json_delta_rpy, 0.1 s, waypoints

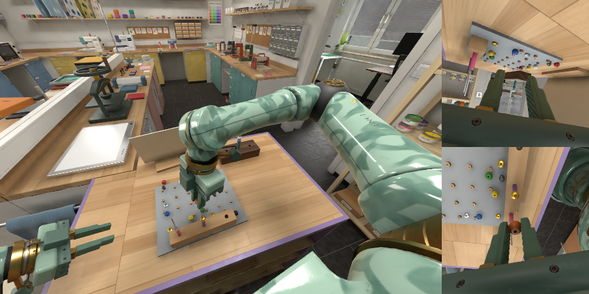R 344 -69 195, -4 18 -98, -97 -26 -1, 17. L 405 181 111, 21 -79 -57, 97 25 0, 30. Base. Head -25 41. Camera 135 -36 552, 69 -32 -65, -43 -90 0

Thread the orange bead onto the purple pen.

{"right": {"position": {"x": -2.6, "y": -1.8, "z": -3.4}, "rotation": {"roll": -0.4, "pitch": 0.1, "yaw": -0.4}, "grip": 0.00}, "left": {"position": {"x": 0.7, "y": -0.2, "z": -0.1}}, "base": {"forward": 0.2, "left": 0.7, "turn_left": 0.0}, "head": {"pan": 0.3, "tilt": 0.0}}
